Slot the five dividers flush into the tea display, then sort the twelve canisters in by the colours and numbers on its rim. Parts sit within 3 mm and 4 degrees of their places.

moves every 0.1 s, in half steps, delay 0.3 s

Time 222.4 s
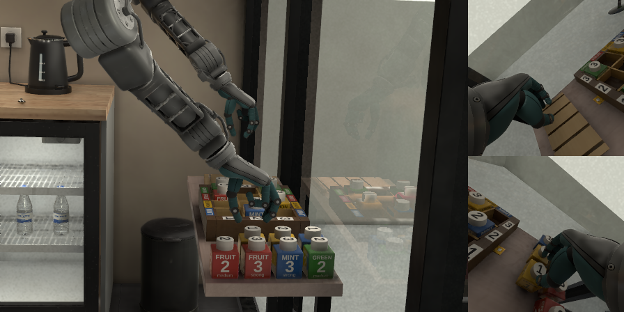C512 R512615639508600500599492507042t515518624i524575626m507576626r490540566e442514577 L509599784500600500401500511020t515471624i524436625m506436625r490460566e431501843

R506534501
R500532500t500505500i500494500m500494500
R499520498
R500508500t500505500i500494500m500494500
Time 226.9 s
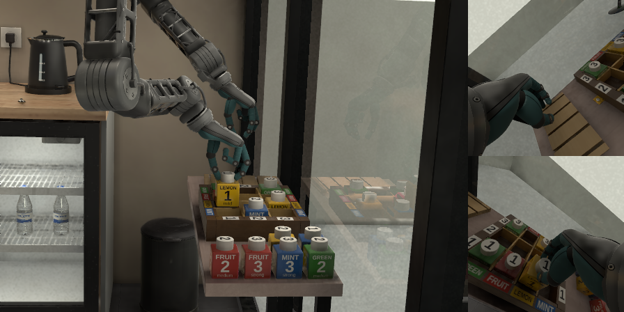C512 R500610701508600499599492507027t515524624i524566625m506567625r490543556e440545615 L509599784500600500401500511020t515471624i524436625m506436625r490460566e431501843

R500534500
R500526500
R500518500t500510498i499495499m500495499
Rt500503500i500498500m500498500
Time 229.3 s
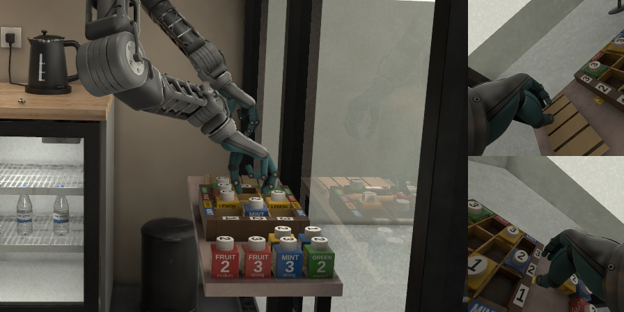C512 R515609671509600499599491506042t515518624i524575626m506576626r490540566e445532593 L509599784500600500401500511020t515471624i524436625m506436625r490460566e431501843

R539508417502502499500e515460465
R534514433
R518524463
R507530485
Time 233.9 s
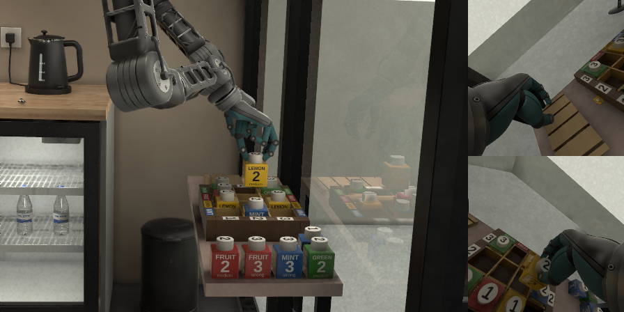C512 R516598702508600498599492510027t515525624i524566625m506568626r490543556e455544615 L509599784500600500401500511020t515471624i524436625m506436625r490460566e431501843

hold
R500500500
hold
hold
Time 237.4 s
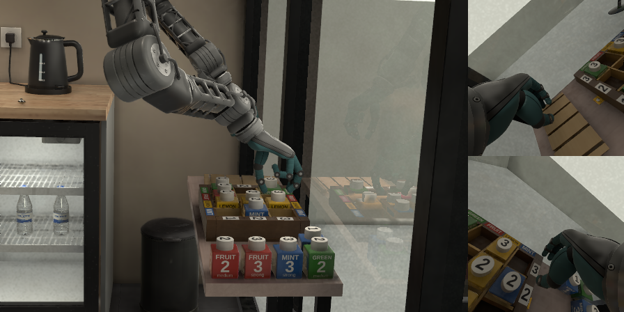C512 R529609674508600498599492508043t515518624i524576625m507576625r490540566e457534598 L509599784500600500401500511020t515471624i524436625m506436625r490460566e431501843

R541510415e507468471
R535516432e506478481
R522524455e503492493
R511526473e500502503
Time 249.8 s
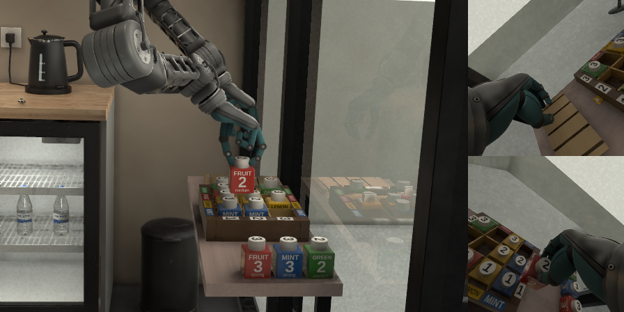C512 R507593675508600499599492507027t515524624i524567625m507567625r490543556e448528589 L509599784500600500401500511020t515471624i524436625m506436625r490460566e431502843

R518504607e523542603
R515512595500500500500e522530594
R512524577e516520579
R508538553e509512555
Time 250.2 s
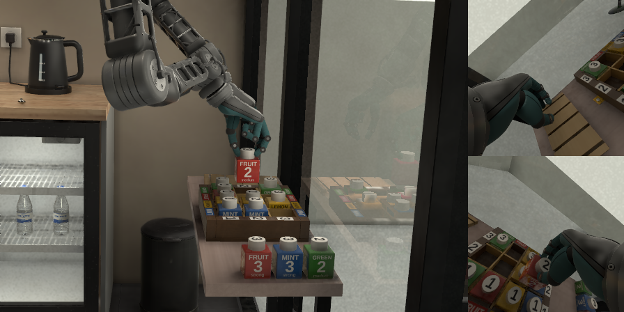C512 R512594702508600499599492507027t515524624i524567625m507567625r490543556e454542611 L509599784500600500401500511020t515471624i524436625m506436625r490460566e431502843

R506548533e504508537
R502546513e499504520
R500540503e499502508
R499524498
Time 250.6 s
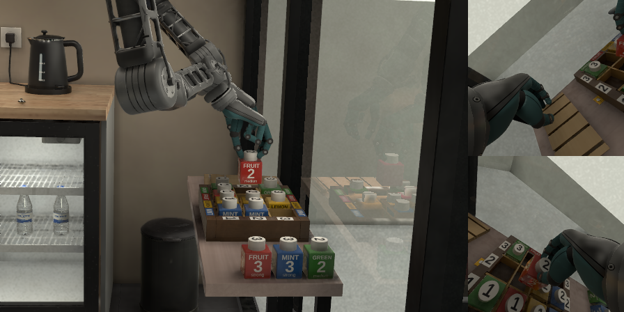C512 R514600717508600498599492507027t515524624i524567625m507567625r490543556e457547628 L509599784500600500401500511020t515471624i524436625m506436625r490460566e431501843

hold
hold
hold
hold
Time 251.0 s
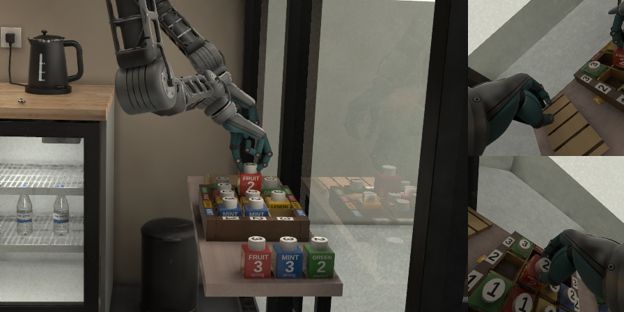C512 R514607718508600499599492507027t515524624i524567625m507567625r490543556e457548631 L509599784500600500401500511020t515471624i524436625m506436625r490460566e431502843

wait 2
R501506502500502503500
R503514500498502504500
R503516500
R500518500
R499528498
R500534500
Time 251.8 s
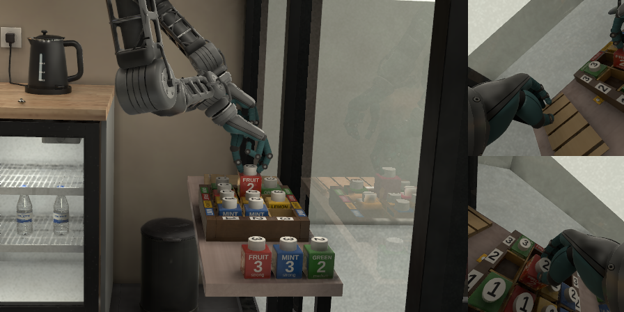C512 R514609718507600498600493506027t515524624i524567625m507567625r490543556e457548631 L509599784500600500401500511020t515471624i524436625m506436625r490460566e431501843

R500536500
R498534501
R498526501
R500516500t501511498i499495499m500495499
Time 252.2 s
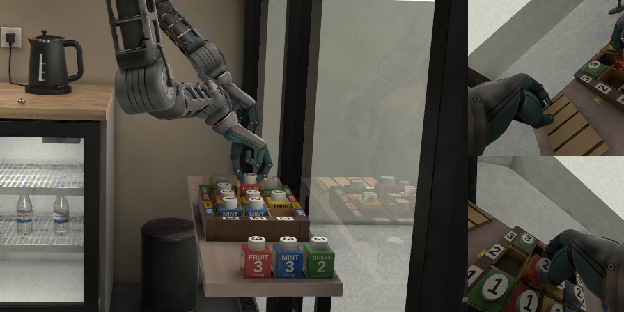C512 R515615718507600498600494507027t515524624i524567625m507567625r490543556e457548633 L509599784500600500401500511020t515471624i524436625m506436625r490460566e431501843

Rt500504500i500498500m500498500
Rt500499500i500501500m500501500
Rt500497500i500503500m500503500
Rt500496500i500505500m500505500
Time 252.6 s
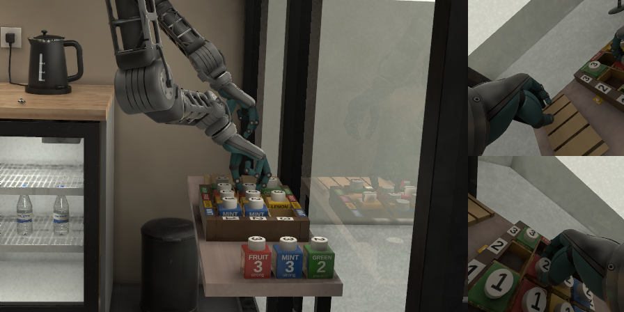C512 R514620718507600498600494507027t515524624i524567625m507567625r490543556e456549634 L509599784500600500401500511020t515471624i524436625m506436625r490460566e431501843

R500500500
Rt500499500i500503500r500499503
R500496500r500498506
R500480500r500497506
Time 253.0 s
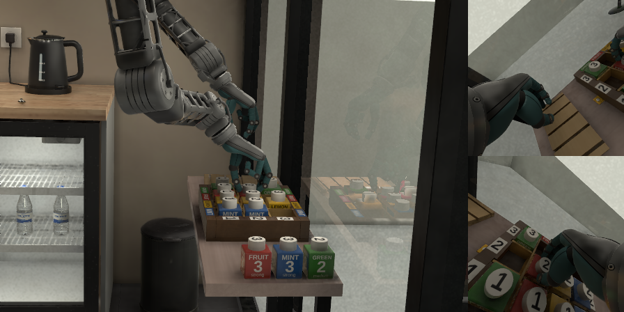C512 R514621718507600498600494507036t515521625i524571626m507572626r490543556e456549634 L509599784500600500401500511020t515471624i524436625m506436625r490460566e431501843

R500464497r500499506e508496487
R501450487r500500504
R502446467t500498500i500503500m500503500r500501503
R499462435r500500502
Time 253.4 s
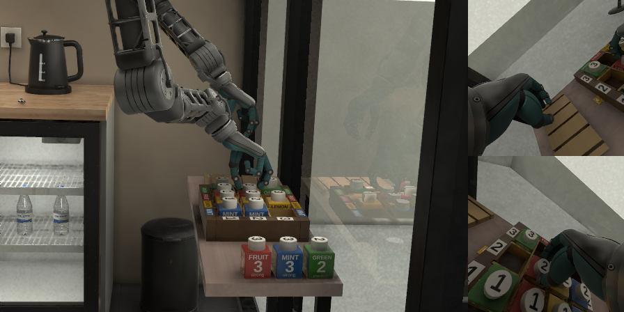C512 R514618718507600498600494507038t515520625i524573626m507573626r490540562e456549634 L509599784500600500401500511020t515471624i524436625m506436625r490460566e431501843

R499482408500498500500
R501494392e489468400
R499498391e490460402
R502500391502500499500e488454406
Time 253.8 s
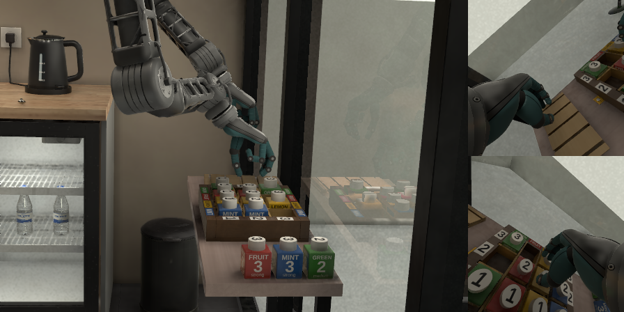C512 R514608708507600498600494507042t515519625i524575626m507576626r490540566e456547624 L509599784500600500401500511020t515471624i524436625m506436625r490460566e431501843

R499500391e486448410
R499500391499498498500e487442414
R501500392e488436420
R501502392502500499500
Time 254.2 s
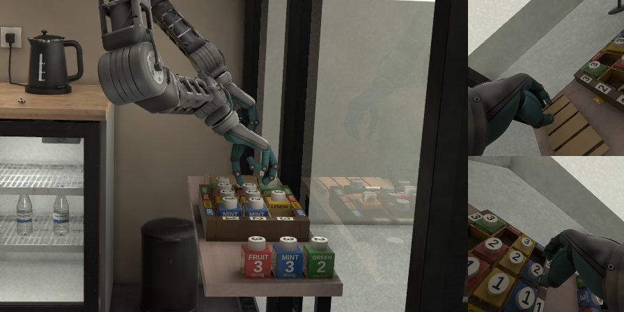C512 R514608684507600499599493507042t515518625i524576626m507576626r490540566e453538603 L509599784500600500401500511020t515471624i524436625m506436625r490460566e431501843

R499500391502500499500
R499500391500498500500
R501500392
R502502391
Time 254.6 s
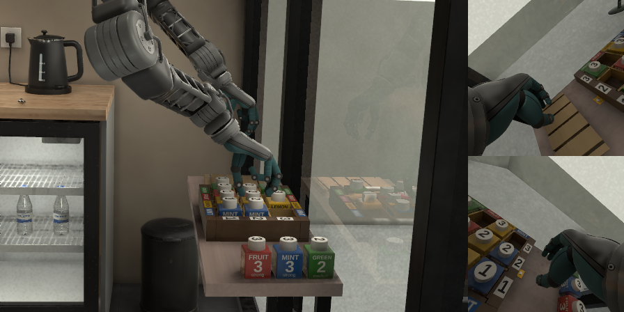C512 R515608663508600499599492508042t515518625i524576626m507576626r490540566e450525585 L509599784500600500401500511020t515471624i524436625m506436625r490460566e431501843

R499504393502500499500
R499512408e501444473
R500522427500498500500
R504530456
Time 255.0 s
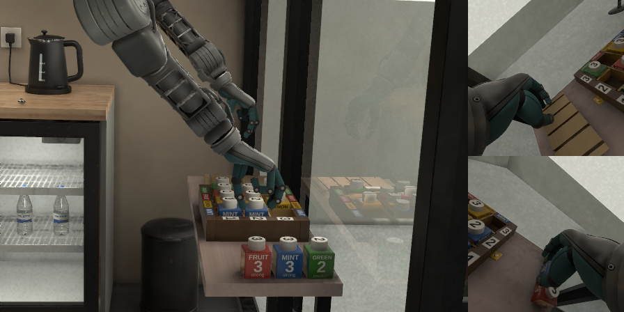C512 R515608636508600499599492509042t515518625i524576626m507576626r490540566e448508573 L509599784500600500401500511020t515471624i524436625m506436625r490460566e431501843

R498534480
R499522496
hold
R502500499
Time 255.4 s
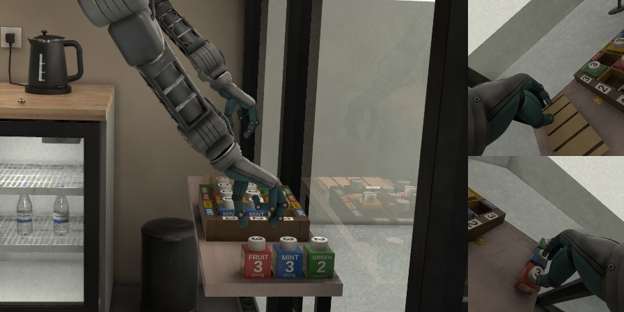C512 R515613622508600500599492510042t515518625i524576626m507576626r490540566e447501569 L509599784500600500401500511020t515471624i524436625m506436625r490460566e431501843

hold
hold
hold
R500514500
R500528500
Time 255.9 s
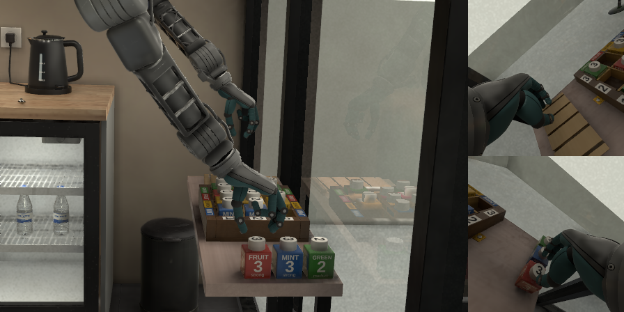C512 R514615622508600500599492510042t515518625i524576626m507576626r490540566e447503570 L509599784500600500401500511020t515471624i524436625m506436625r490460566e431501843

R500536500499500498500
R500532500t500507500i500494500m500494500
R500520500
R500508500i500494500m500494500
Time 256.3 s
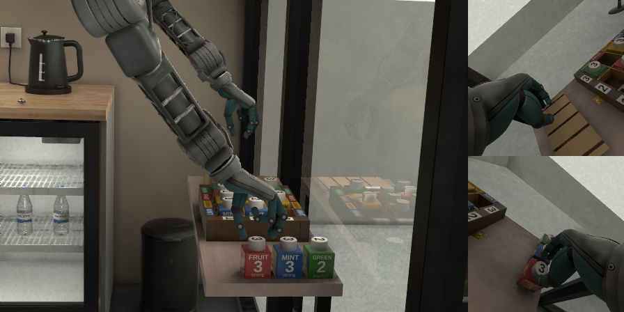C512 R514618622508600500599492510042t515518625i524576626m507576626r490540566e447505571 L509599784500600500401500511020t515471624i524436625m506436625r490460566e431501843

Rt500505500i500494500m500493500
Rt500500499i500494500m500498499
Rt501503499i499498499m499497498
Rt501509498i499498499m499496498r500500499
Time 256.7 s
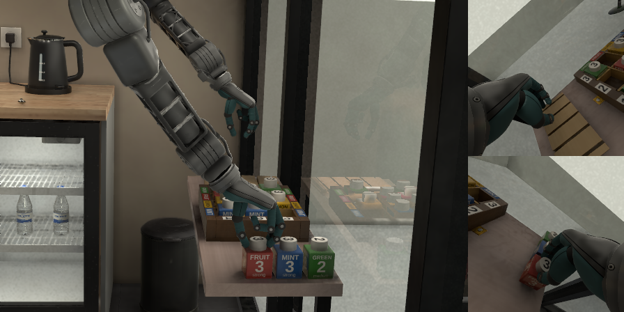C512 R514622622509600499599491511031t515524625i524570626m507571626r490540566e446509573 L509599784500600500401500511020t515471624i524436625m506436625r490460566e431501843

R500502500t501514497i499496498m500494498r500500497
Rt501515497i499494499
R500498500t501513497m500493498r500500497
R500482500r500500497
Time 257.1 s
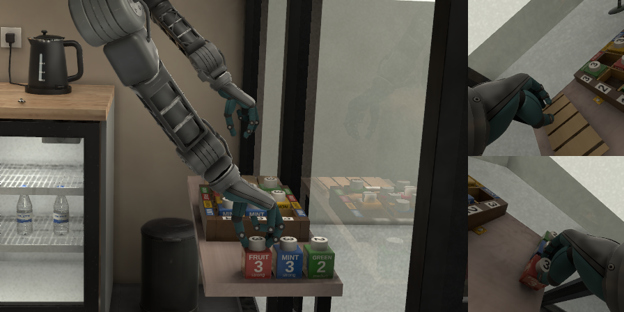C512 R514622622509600499599491511028t515525624i524568625m506569625r490540565e446509573 L509599784500600500401500511020t515471624i524436625m506436625r490460566e431501843

R500460500r500500497
R502430499r500500497
R501408502
R502408506r500501497
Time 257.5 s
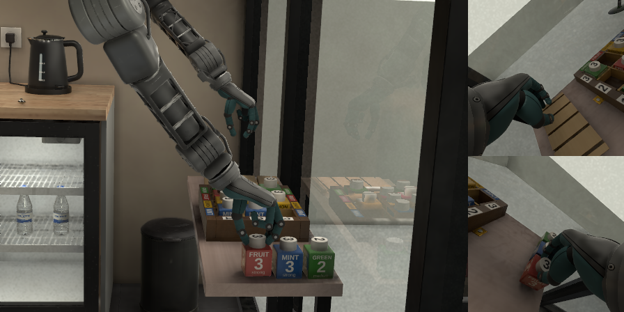C512 R514620622509600499599491510027t515526624i524568626m506569625r490540561e446508573 L509599784500600500401500511020t515471624i524436625m506436625r490460566e431501843

R504422519
R508448550
R513470581501502502500t500513497r500501499
R515488602e511574529
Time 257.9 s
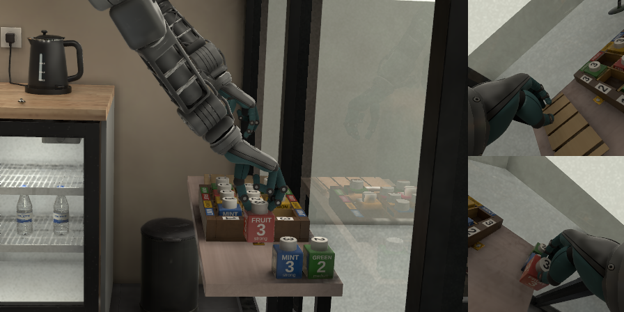C512 R515601623509600499599491510027t515526624i524567626m506569625r490541558e448494567 L509599784500600500401500511020t515471624i524436625m506436625r490460566e431501843

R517496608e514590541
R518498609r499501499e515594550
R516500611500502500500e518596561
R518500609e521592568
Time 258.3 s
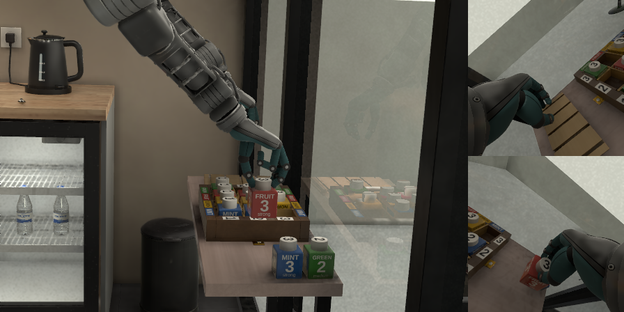C512 R518596641508600499599492509027t514526624i524567626m506569625r490542556e450500569 L509599784500600500401500511020t515471624i524436625m506436625r490460566e431501843

R518500607500502500500e524584576
R517500608e524576583
R517500608500502500500e526570589
R517500608e528562593
